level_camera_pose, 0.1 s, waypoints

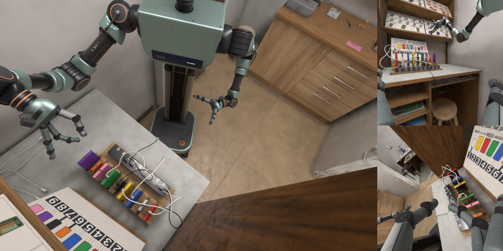R -283 566 215, 71 61 -35, -68 46 -57, 58, tips 0 -12 146, 12 104 128, -12 23 146. L 183 901 544, -88 -20 -43, -44 4 90, 126, tips 0 96 132, 12 -103 128, -12 -103 128. Base. Camera 1848, 11 90 43, 99 -12 0
R429641304571561465432546443058t500500500i500500500m500500500 L546725386412480457456504590126t500500500i500500500m500500500 B500500500

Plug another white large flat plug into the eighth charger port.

R427643304569563465432541439058t500501499 L545725386412480458456505590126
